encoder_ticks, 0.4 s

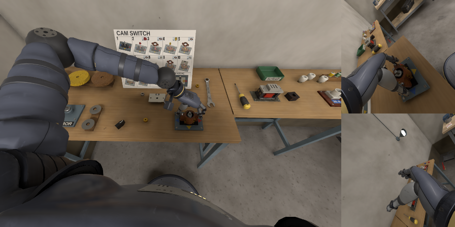R joints -34 58 93 141 70 -67 115, 358 -444 1327, 90 43 -4, 43 -90 0, 96, tips 15 -12 123, 21 106 124, 4 106 125, -13 107 122, -28 104 102. L joints 98 34 -113 112 93 -32 -6, 442 7 926, 0 -1 -100, -17 99 -1, 96, tips 15 9 124, 23 -102 126, 6 -104 125, -10 -40 61, -22 -39 56. Torso joints 696. Head 14 56. Camera 119 17 1395, 54 13 -83, 24 -97 0
1663,2705,3111,3653,2844,1288,3361,96,15,-12,123,21,106,124,4,106,125,-13,107,122,-28,104,102,3157,2434,760,3320,3103,1678,1979,96,15,9,124,23,-102,126,6,-104,125,-10,-40,61,-22,-39,56,696,2206,2686

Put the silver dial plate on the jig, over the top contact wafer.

1664,2710,3115,3652,2845,1284,3363,96,15,-12,123,21,106,124,4,106,125,-13,107,122,-28,104,102,3241,2465,771,3366,3107,1654,2056,79,15,1,124,24,-94,125,6,-92,125,-10,-40,66,-21,-39,59,694,2205,2685
